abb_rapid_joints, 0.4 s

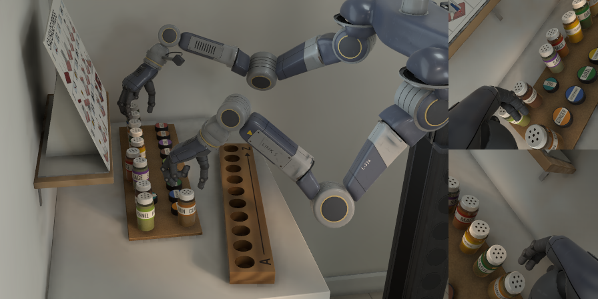R joints 35 66 -33 49 51 -77 -32, 672 -348 994, 0 0 -100, 91 41 0, 53, tips 15 14 125, 24 82 125, 6 82 125, -10 40 66, -21 39 59. L joints 6 45 -25 85 22 -88 0, 585 66 990, 0 0 -100, -90 44 0, 53, tips 15 -14 125, 24 -82 125, 6 -82 125, -10 -40 66, -21 -39 60. Torso joints 612. Base. Camera 759 1364 1772, -17 -87 -47, -98 18 3
T_ROB_R: MoveAbsJ [34.8,65.9,-32.9,48.9,51.3,-76.8,-32.4], vmax, fine, tool0;
T_ROB_R: g_MoveTo 53.1;
T_ROB_R: Set_thumb [15.2,13.9,124.6];
T_ROB_R: Set_index [23.8,82.1,125.2];
T_ROB_R: Set_middle [6.3,81.7,125.4];
T_ROB_R: Set_ring [-10.1,40.1,65.6];
T_ROB_R: Set_little [-21.4,39.3,59.0];
T_ROB_L: MoveAbsJ [5.9,45.5,-25.5,85.2,22.4,-88.5,-0.5], vmax, fine, tool0;
T_ROB_L: g_MoveTo 53.1;
T_ROB_L: Set_thumb [15.3,-13.9,124.6];
T_ROB_L: Set_index [23.8,-82.2,125.2];
T_ROB_L: Set_middle [6.2,-81.6,125.4];
T_ROB_L: Set_ring [-9.9,-40.2,65.7];
T_ROB_L: Set_little [-21.2,-39.1,59.6];
Set_torso [611.8];
Set_base [0.0,0.0,0.0];

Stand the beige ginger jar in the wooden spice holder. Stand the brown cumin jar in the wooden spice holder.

T_ROB_R: MoveAbsJ [33.1,67.6,-32.1,43.3,52.3,-74.4,-36.0], vmax, fine, tool0;
T_ROB_R: g_MoveTo 56.6;
T_ROB_R: Set_thumb [15.3,11.1,124.6];
T_ROB_R: Set_index [23.8,83.0,124.7];
T_ROB_R: Set_middle [6.1,82.3,125.3];
T_ROB_R: Set_ring [-10.3,40.5,66.2];
T_ROB_R: Set_little [-21.4,39.3,60.1];
T_ROB_L: MoveAbsJ [5.9,45.3,-25.5,84.7,22.3,-87.8,-0.6], vmax, fine, tool0;
T_ROB_L: g_MoveTo 56.9;
T_ROB_L: Set_thumb [15.3,-11.1,124.6];
T_ROB_L: Set_index [23.8,-83.0,124.7];
T_ROB_L: Set_middle [6.1,-83.3,125.4];
T_ROB_L: Set_ring [-9.9,-40.2,65.4];
T_ROB_L: Set_little [-20.6,-38.9,59.4];
